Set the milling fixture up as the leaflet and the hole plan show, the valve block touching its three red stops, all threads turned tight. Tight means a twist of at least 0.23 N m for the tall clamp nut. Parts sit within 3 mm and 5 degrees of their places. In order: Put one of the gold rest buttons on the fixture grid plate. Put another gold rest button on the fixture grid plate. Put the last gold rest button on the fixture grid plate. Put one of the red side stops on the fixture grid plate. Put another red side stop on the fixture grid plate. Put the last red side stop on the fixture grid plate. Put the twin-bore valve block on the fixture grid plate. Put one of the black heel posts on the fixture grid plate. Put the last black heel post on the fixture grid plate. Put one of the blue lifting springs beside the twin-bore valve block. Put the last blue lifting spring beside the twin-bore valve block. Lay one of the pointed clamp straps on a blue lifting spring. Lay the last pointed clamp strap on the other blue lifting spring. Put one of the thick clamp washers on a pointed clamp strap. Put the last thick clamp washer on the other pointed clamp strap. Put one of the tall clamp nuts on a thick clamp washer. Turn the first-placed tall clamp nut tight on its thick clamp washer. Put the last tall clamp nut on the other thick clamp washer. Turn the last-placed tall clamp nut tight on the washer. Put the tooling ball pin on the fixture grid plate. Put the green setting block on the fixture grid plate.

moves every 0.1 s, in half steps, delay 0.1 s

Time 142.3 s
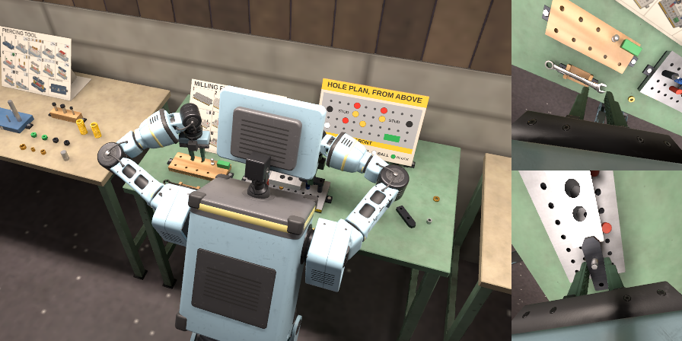C546 R542847564501600500534500594028e602799516 L432825576500600501599500490030e364795551

hold
R500500500
hold
hold
R500500500500500500511
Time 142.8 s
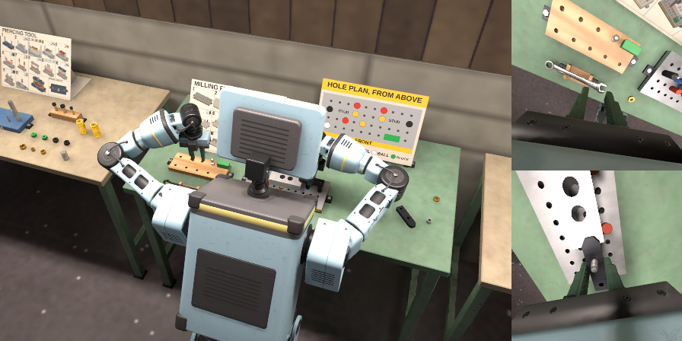C546 R542848564501600500534500594028e602800516 L432825576500600501599500490030e364795551

hold
hold
hold
R500486500
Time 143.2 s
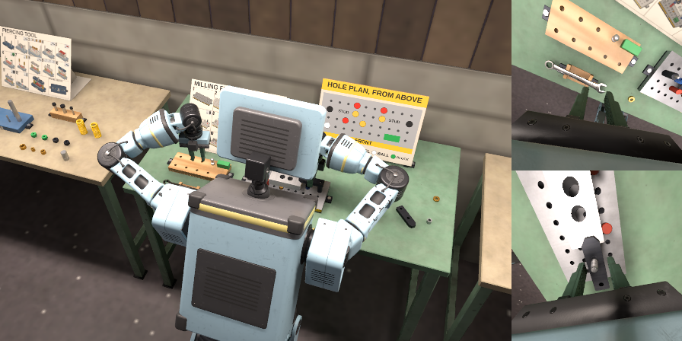C546 R542848564501600500534500594039e602800516 L432825576500600501599500489030e364795551

R500460500e498472499
R503444499
R508446495501502498500
R526460488500508500507
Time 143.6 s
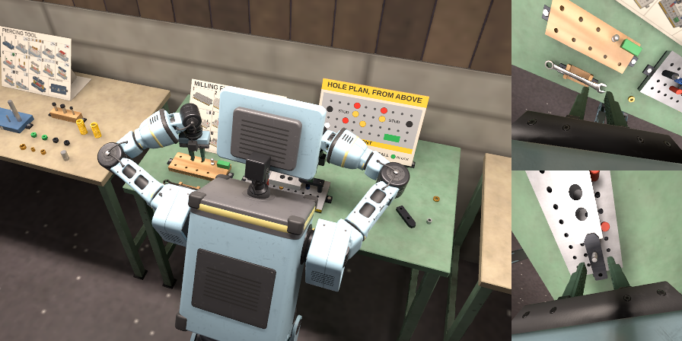C546 R542840564501600500534499594039e602796516 L432825576500600501599500490030e364796551

R551478480500512500500
R576492470500518500500
R592502463500522500500
R598508460500526500500e559506421
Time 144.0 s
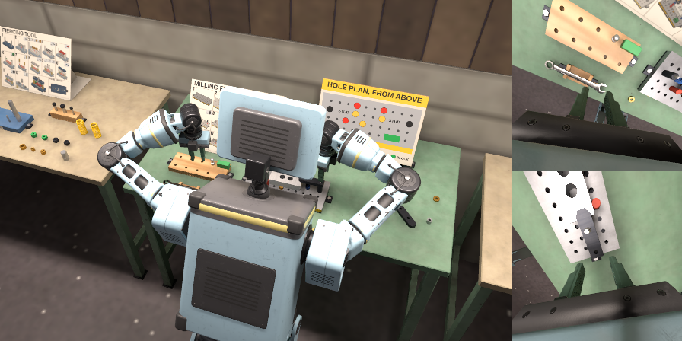C546 R555836559501600501544499590046e609794509 L432825576500600501599500489030e364796551

R599512459500528500500e556504415
R599514459500528500500
R598518460500530500500
R600520462500530500500
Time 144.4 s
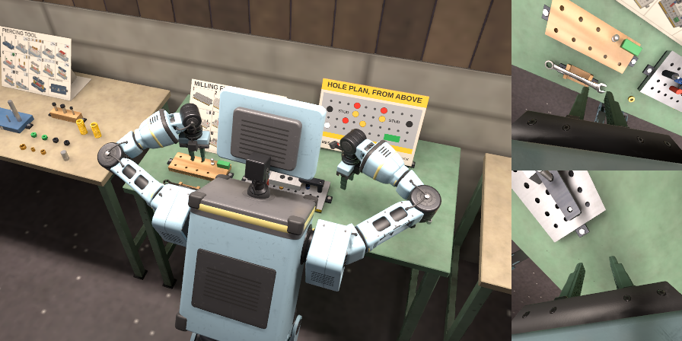C546 R576838550501600501562499579046e621796491 L432825576500600501599500489030e364796551

R600522462498530499500
R598522460498530499500
R597524462500530500500
R599526463500530500500e514506426
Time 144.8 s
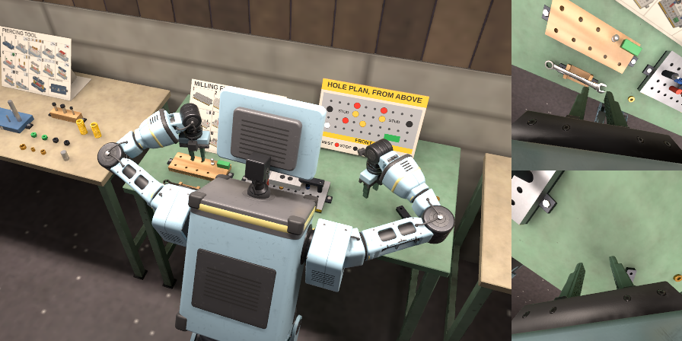C546 R598843542501600500578499563046e627800473 L432825576500600501599500490030e364796551

R597528462500528500500
R596530464500526500500
R592536463500524500500
R579538469501522498500
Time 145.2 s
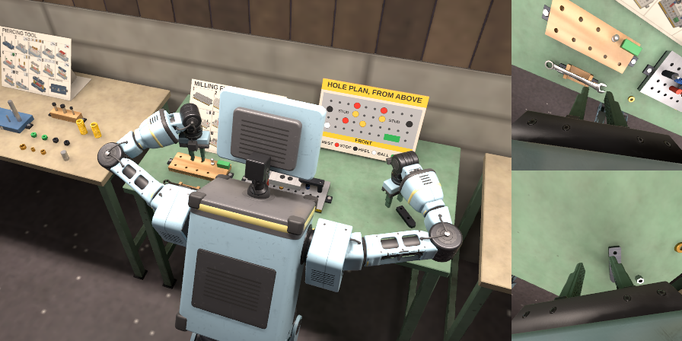C546 R619850533500600500589500546046e629803459 L432825576500600501599500490030e364796551

R559538478499516497500
R536530487498510499500
R515514495
hold
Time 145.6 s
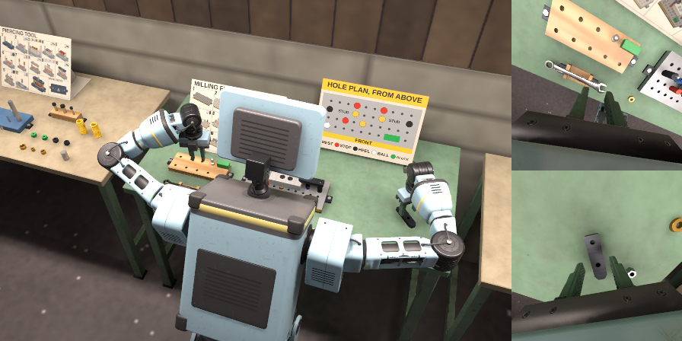C546 R630857529501600499593499536046e629805452 L432825576500600501599500490030e364796551

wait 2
R500500500
R500508500
R500522500
R498530499
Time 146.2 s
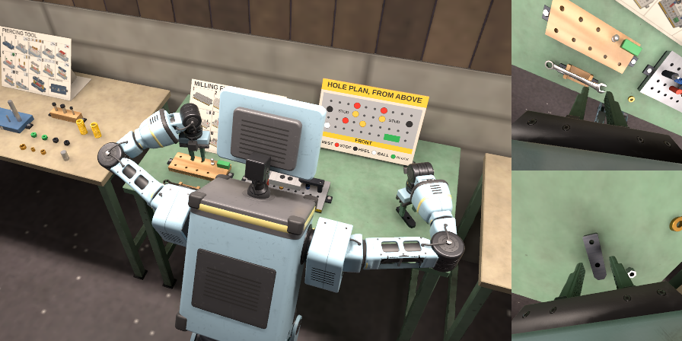C546 R630857529501600499593499536046e629805452 L432825576500600501599500490030e364796551

R500530500
R501524498
R500516500
R500508500
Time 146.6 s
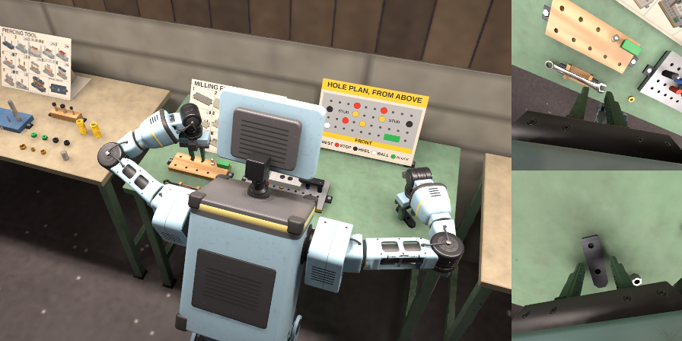C546 R630863529501600499593499536046e629806452 L432825576500600501599500489030e364796551

hold
hold
R500500500500502500460
R500500500500502500460
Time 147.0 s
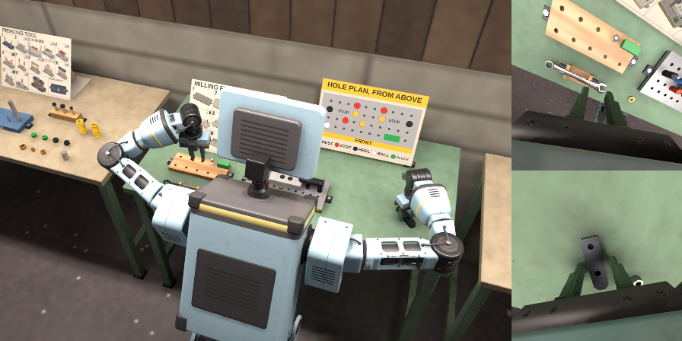C546 R630864529501600499593499536046e629807452 L432825576500600501599500489030e364796551

R500500500500500500460
hold
hold
hold
R483484497500496500500
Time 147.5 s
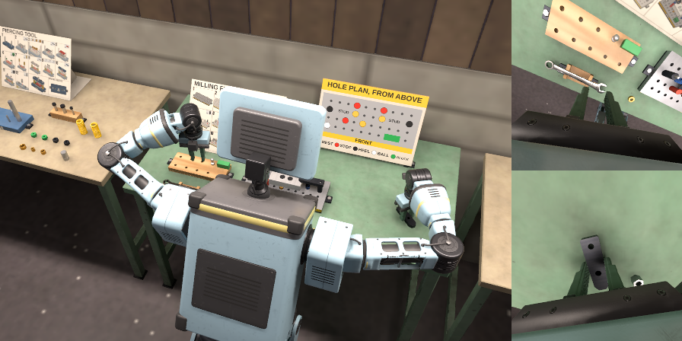C546 R630864529501600499593499536028e629807452 L432825576500600501599500489030e364796551

R465468492500490500500
R437458495500482500500
R413460499500476500500e501488510
R399464507500472500500e501486524
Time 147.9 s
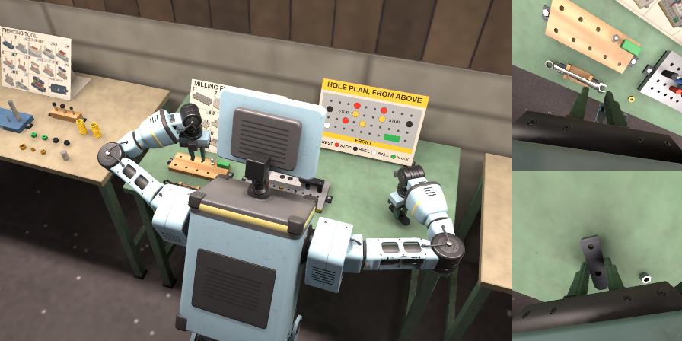C546 R620858528501600499590499544028e629806451 L432825576500600501599500490030e364796551

R397468513500470500500e500486540
R397472517499470502500
R395472521499468502500
R395472524500466500500
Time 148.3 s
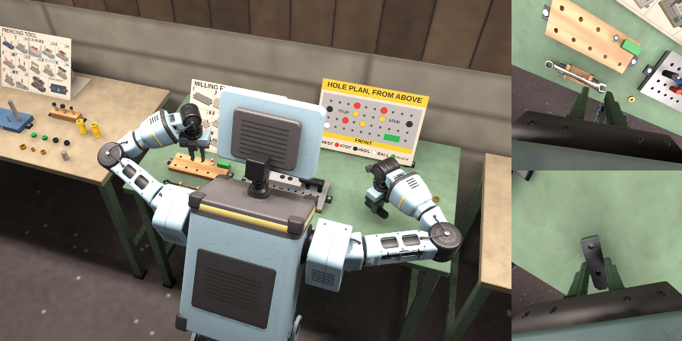C546 R598852531501600500578499563028e629803459 L432825576500600501599500489030e364796551

R397474525500466500500
R398476530500468500500
R400476531500468500500e471480595
R399476533500468500500e466480595
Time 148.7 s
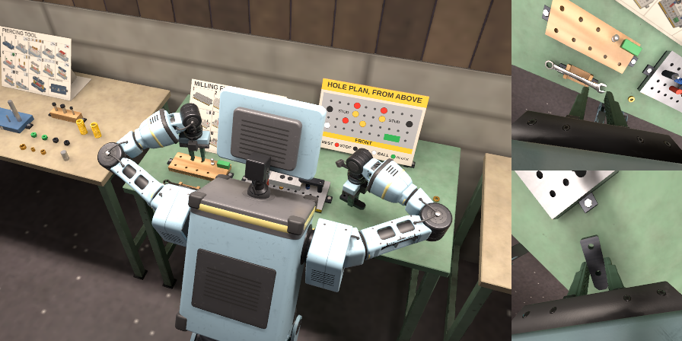C546 R576846537502600500560499580028e626801477 L432825576500600501599500490030e364796551

R399478536499470502500e455478597
R399480536499472502500
R401476541502474501500
R401480541500480500500
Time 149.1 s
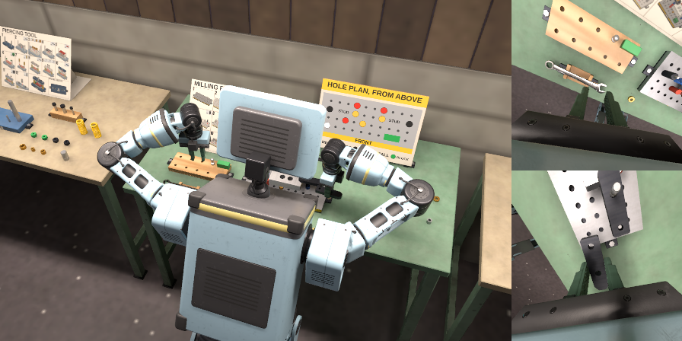C546 R554842545502600500541499591028e617797497 L432825576500600501599500490030e364795551

R402480542500488500500
R403482545e424480575 Le500502500
R403482548e420480570
R405484549e417480561
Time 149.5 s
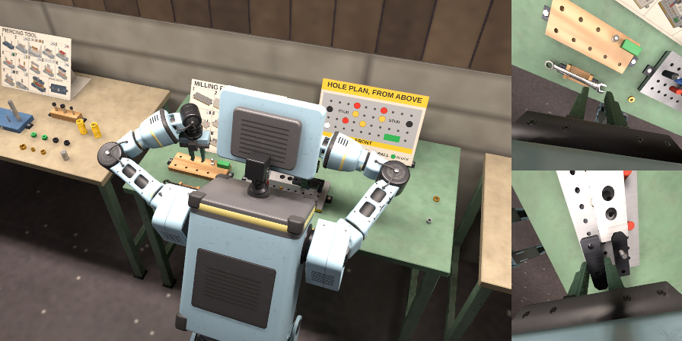C546 R532838554502600500534500594028e602794516 L432825576500600501599500489030e364795551

R406484552
R407486557
R410488559
R413492563
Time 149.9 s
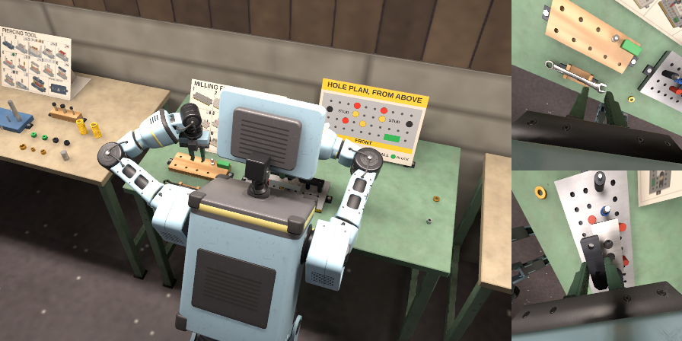C546 R512835565502600500534500594028e582790529 L432825576500600501599500490030e364795551

R420496563e404490529
R440504557
R460510548
R483510527502500501500
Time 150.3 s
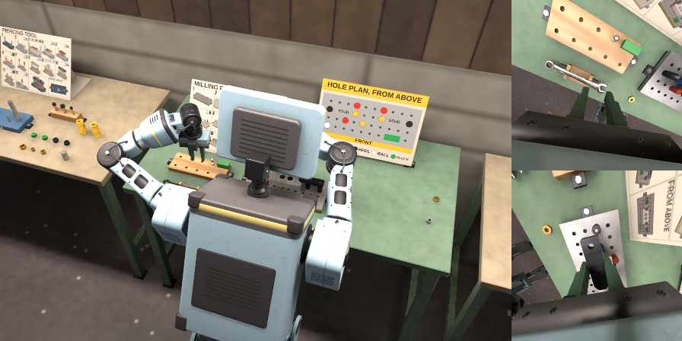C546 R497836578502600500534500594028e562789535 L432825576500600501599500490030e364795551

R498502511
hold
hold
hold
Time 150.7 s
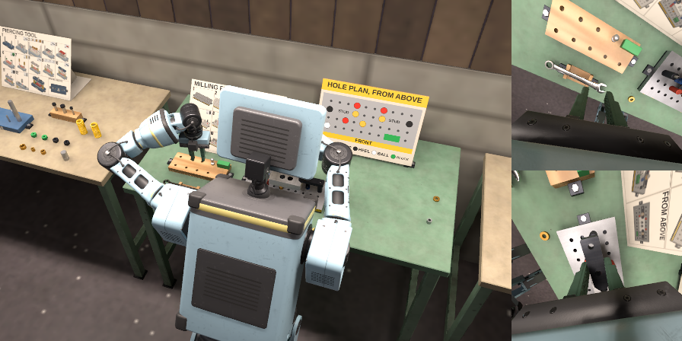C546 R495836580501600500534499594028e558790536 L432825576500600501599500489030e364795551

R502502501
R503506499
R503508499
R500510500
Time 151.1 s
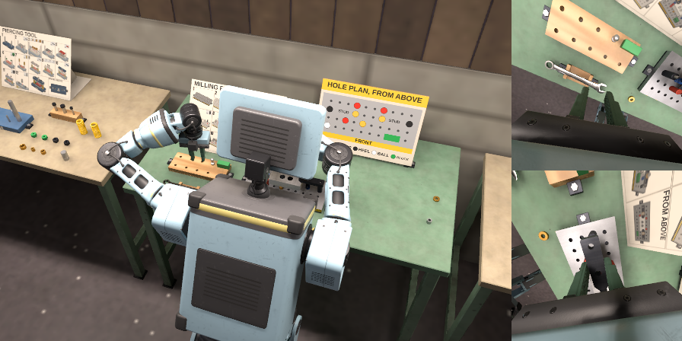C546 R496838580501600500534499594028e558791536 L432825576500600501599500489030e364795551

R498510499
R498510499
R500510500
R502510501
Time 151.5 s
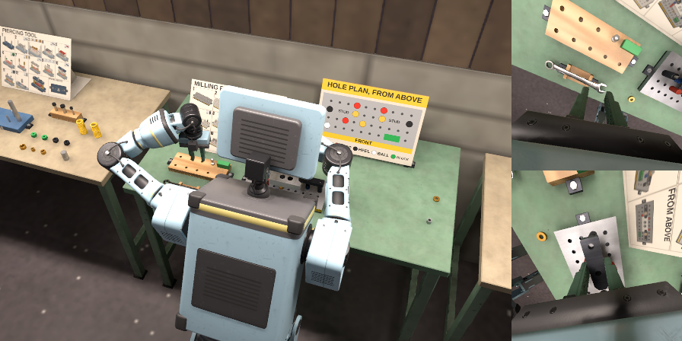C546 R496840580501600500534499594028e559792536 L432825576500600501599500490030e364795551

R500510500
R500510500
R500510500
R500510500
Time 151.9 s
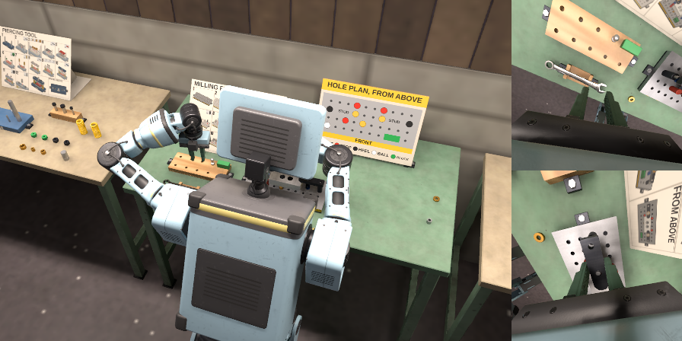C546 R496843580501600500534499594028e559794536 L432825576500600501599500490030e364795551

R501510498
R501510498
R500510500
R502510501
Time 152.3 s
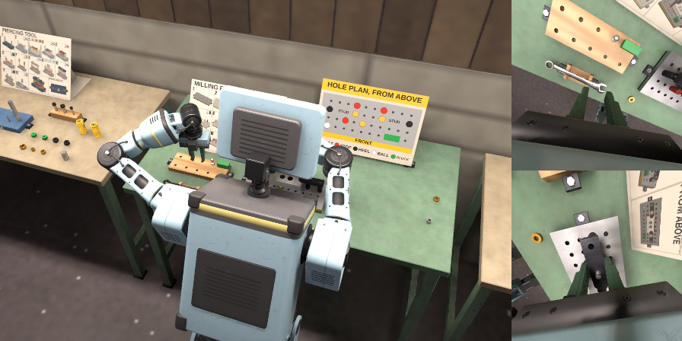C546 R496845580501600500534499594028e559795536 L432825576500600501599500490030e364795551

R500508500
R500508500
R500510500
R501510498
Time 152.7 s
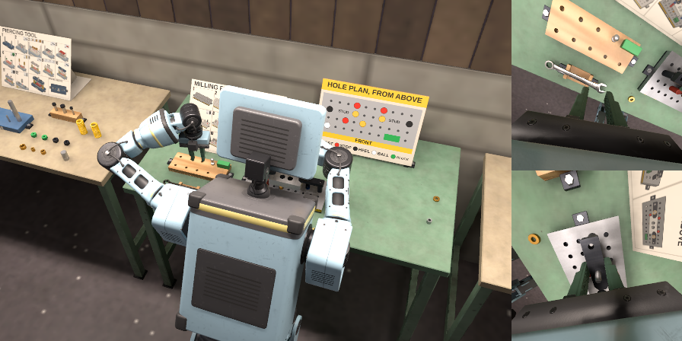C546 R496847580501600500534499594028e559796537 L432825576500600501599500490030e364795551

R501506498
hold
hold
R500498500500500500500
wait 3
R500500500500500500511
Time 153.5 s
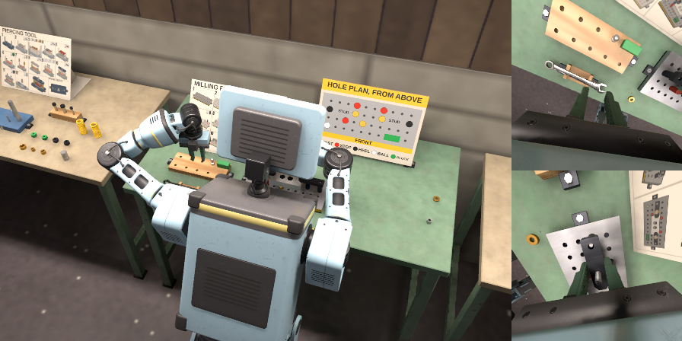C546 R496848580501600501534499594028e560797537 L432825576500600501599500490030e364795551

hold
hold
hold
R500490500
R500464500
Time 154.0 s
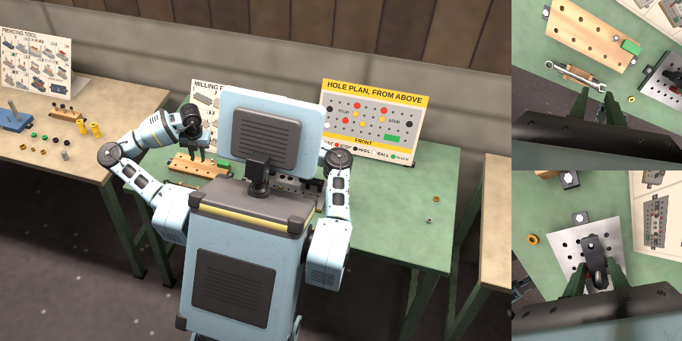C546 R496848580501600501534499594039e560797537 L432825576500600501599500490030e364795551

R501444498 L505498496500500500511
R509444494 L520494487
R524452484498500499500 L541502476
R552462467 L560522465500498500500
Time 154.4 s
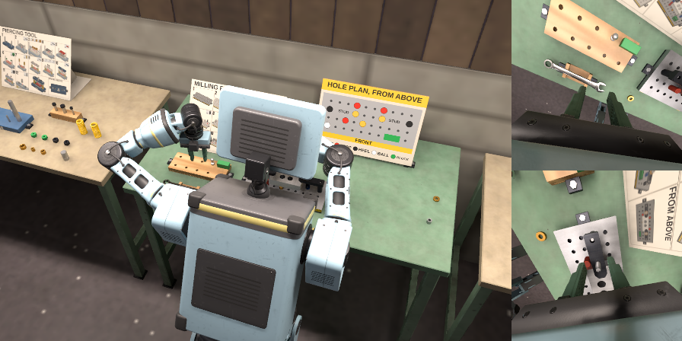C546 R496839579501600501534499594039e560793536 L433824575500600501599500490041e365795552

R575468453e585480474 L572544458
R589472442 L577558454
R592476440 L577564454500498500500e556502547
R595480439 L573568456
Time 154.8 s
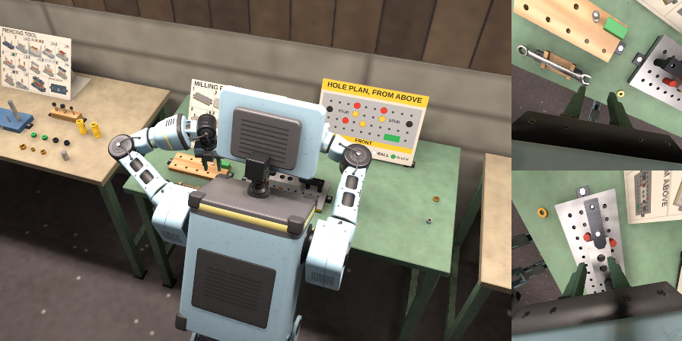C546 R511831570501600501534499594039e576789531 L448832567500600501600500490041e374794560

R595482439 L571570459
R596484438498500499500e591488435 L565572461498498499500
R596484438e587472422 L556572464
R594486437e580478418 L539564475
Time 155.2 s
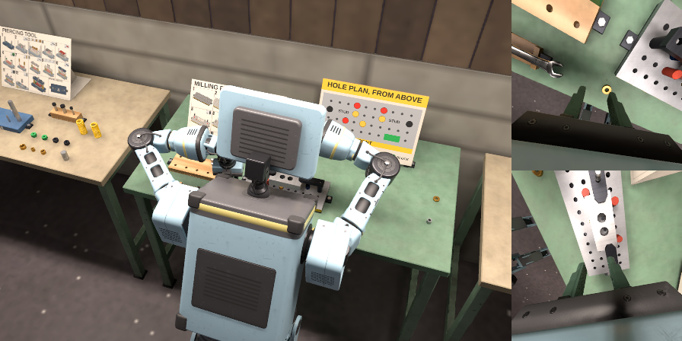C546 R531827558501600501534499594039e596788519 L463847558499600501600501492041e388798571

R594488437 L523546486
R596490438 L510524495
R598492439
R595492439
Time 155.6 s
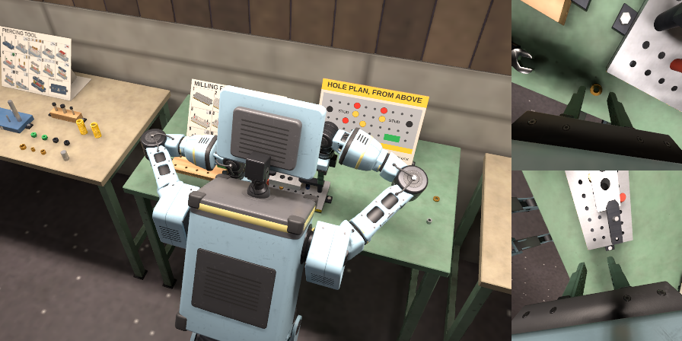C546 R552824544501600501534499594039e613786501 L469858555499600500600501492041e395803574

R596494438e552512396
R596496438
R595498439
R594502441
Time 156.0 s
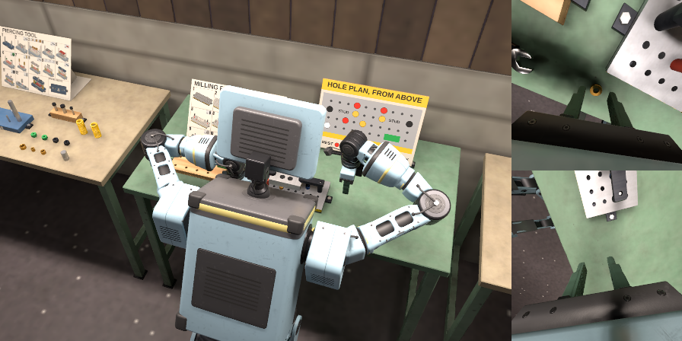C546 R572823531501600500534499594039e625790479 L469858555500600501600500492041e395803574

R585508447 L500500500
R567516457
R544518471
R522512488
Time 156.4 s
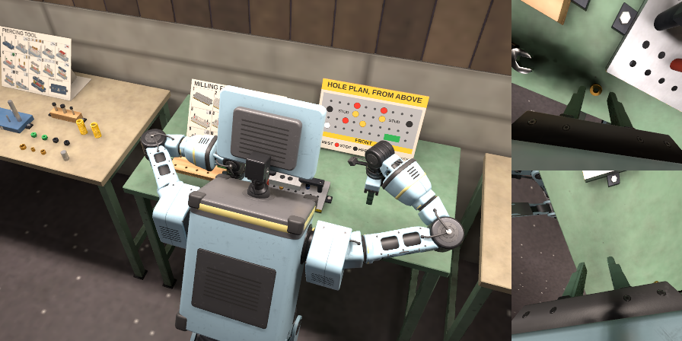C546 R590824520501600500534500594039e629796458 L469858555500600501600500492041e395803574

hold
hold
hold
hold
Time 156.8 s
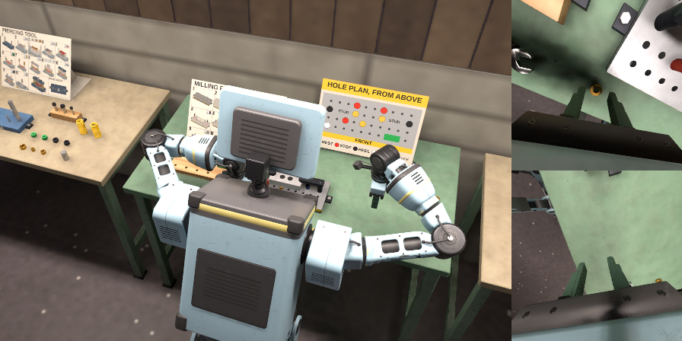C546 R593826518502600500534500594039e629797455 L469858555500600501600500492041e395803574

hold
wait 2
L499514497
L499526494
L498526496
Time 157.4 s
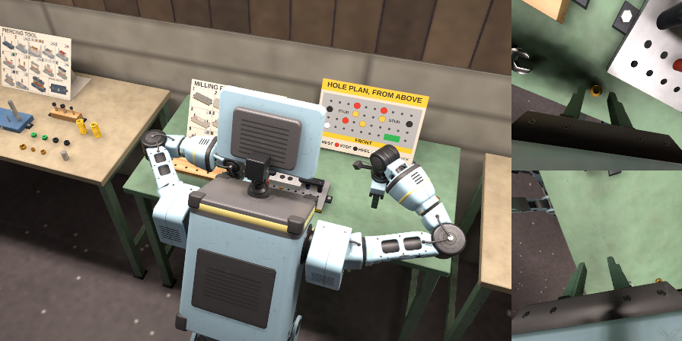C546 R593826518502600500534500594039e629797455 L469860555499600501600501492041e395804574

L500518500
L500512500e500500500
L500510500
hold
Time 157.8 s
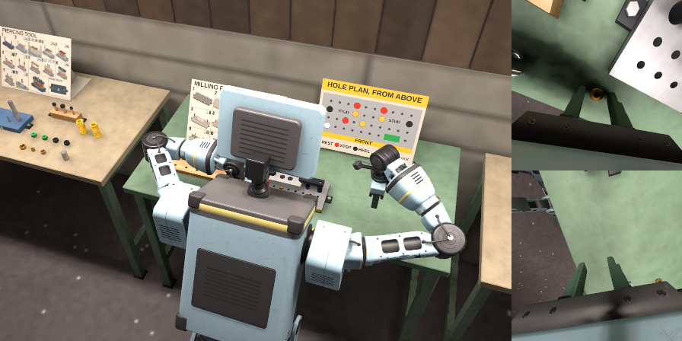C546 R593826518502600500534500594039e629797455 L469863554500600501600501492041e395806574

hold
hold
L500500500500500500460
hold
hold
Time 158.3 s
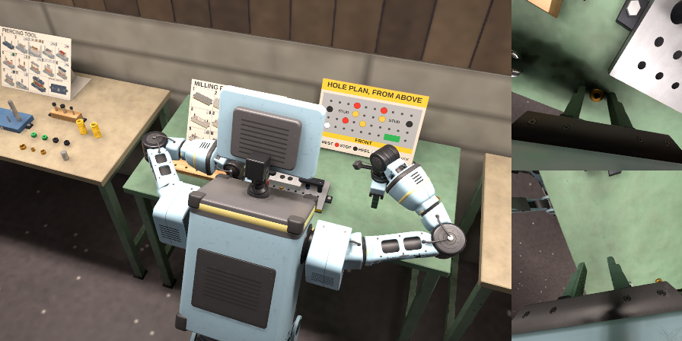C546 R593826518502600500534500594039e629797455 L469864554500600501600500492035e395806574

hold
hold
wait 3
L503474502500488500500
L509448508500472500500
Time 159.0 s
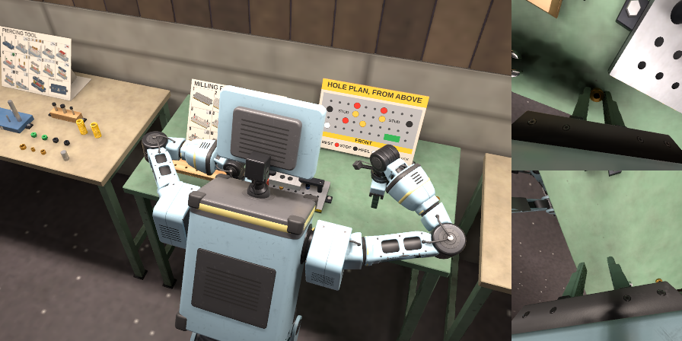C546 R593826518502600500534500594039e629797455 L469864554499600500600501493024e395806574

L523430519502454501500
L537426531500440500500e534456510
L549426543500428500500e543452511
L556432550500422500500e549456512
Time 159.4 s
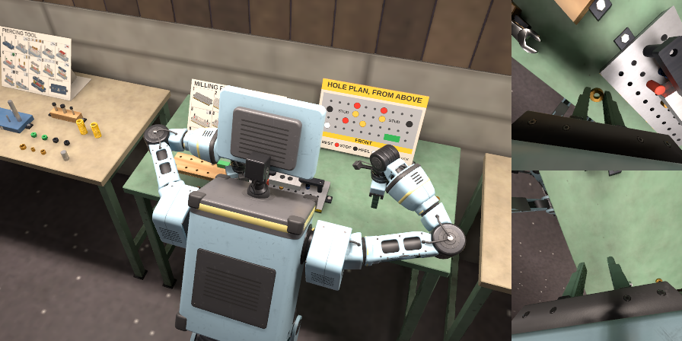C546 R593826518502600500534500594039e629797455 L475848559500600501595500530024e399798576

L562440556500420500500e556460509
L567448559501420498500e561466508
L567460559503426499500e562470506
L563474554502436501500
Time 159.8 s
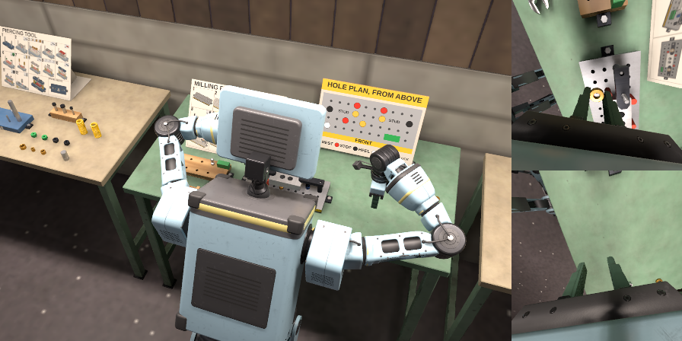C546 R593826518502600500534500594039e629797455 L488836571500600500562500578023e411790578

L549494543501452498500
L533514530501468498500
R498500499 L515516517501482498500
hold
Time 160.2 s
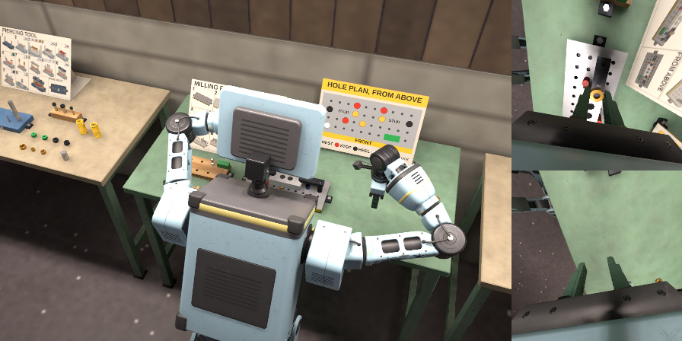C546 R593826518502600500534500594039e629797455 L498835579500600500534500594023e421788579

L500500500
hold
L500500500
L499502502
L497506501
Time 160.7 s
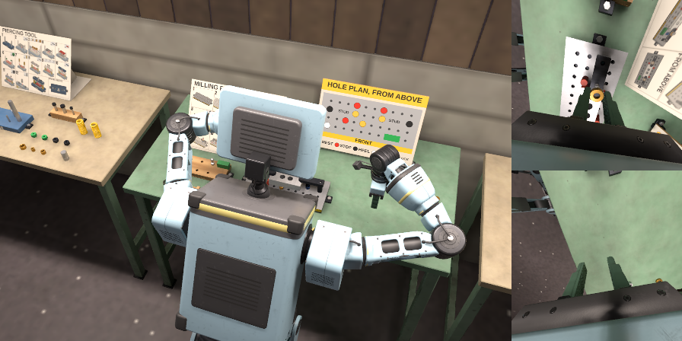C546 R593826518502600500534500594039e629797455 L498836580500600501533499594023e422788579

L498510499
L500512500
L500512500
L500510500
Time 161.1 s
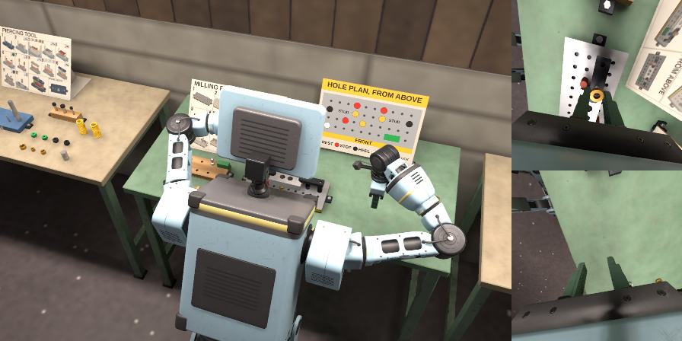C546 R593826518502600500534500594039e629797455 L497838580500600501533499594023e421789579

L500510500
L500512500
L500512500
L500512500
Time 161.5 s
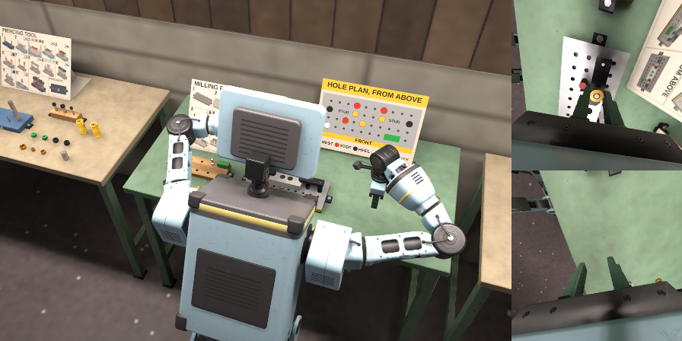C546 R593826518502600500534500594039e629797455 L497840580500600500533499594023e421790579

L500512500
L498512499
L498510499
L500510500
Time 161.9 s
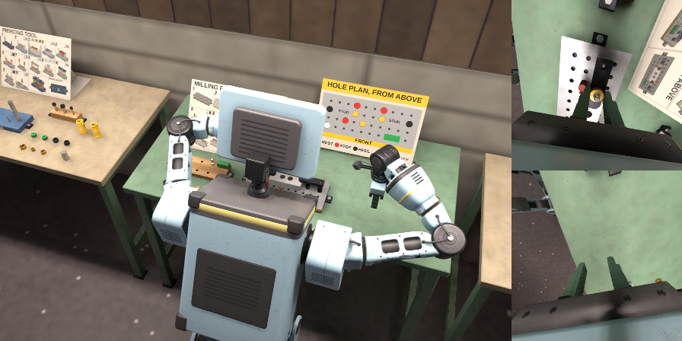C546 R593826518502600500534500594039e629797455 L497843580500600501533499594023e421792579

L500508500
hold
hold
L500500500500500500513
